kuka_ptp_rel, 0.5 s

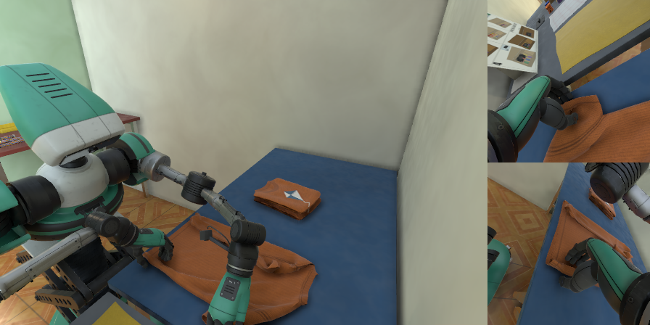R joints 103 46 -85 135 -102 57 -164, 374 23 17, 0 1 -100, 24 97 1, 37, tips 15 21 125, 21 73 125, 4 73 125, -12 74 122, -28 75 109. L joints 96 6 -60 48 88 -76 -49, 670 -44 17, 0 1 -100, -11 99 1, 33, tips 15 -22 124, 21 -71 125, 4 -71 125, -12 -72 121, -28 -73 109. Torso joints 100. Base. Camera 883 -334 585, -45 79 -41, 87 49 1

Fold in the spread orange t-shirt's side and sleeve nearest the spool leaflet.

R: PTP_REL {A1 -0.12, A2 -0.32, A3 -0.11, A4 -0.33, A5 -0.20, A6 -0.07, A7 0.00}
R: GRIP(26.3)
R: SET_thumb({thumb_x 0.0, thumb_y 6.3, thumb_z 0.3})
R: SET_index({index_x 0.2, index_y -5.6, index_z -0.1})
R: SET_middle({middle_x 0.0, middle_y -5.2, middle_z -0.3})
R: SET_ring({ring_x 0.6, ring_y -4.6, ring_z -0.2})
R: SET_little({little_x 0.0, little_y -5.6, little_z -0.5})
L: PTP_REL {A1 -0.14, A2 0.21, A3 0.04, A4 0.22, A5 -0.02, A6 -0.01, A7 -0.02}
L: GRIP(25.2)
L: SET_thumb({thumb_x 0.5, thumb_y -3.2, thumb_z -0.2})
L: SET_index({index_x 0.0, index_y 4.4, index_z 0.0})
L: SET_middle({middle_x 0.0, middle_y 5.5, middle_z -0.1})
L: SET_ring({ring_x 0.0, ring_y 5.4, ring_z 0.0})
L: SET_little({little_x 0.0, little_y 5.8, little_z 0.0})
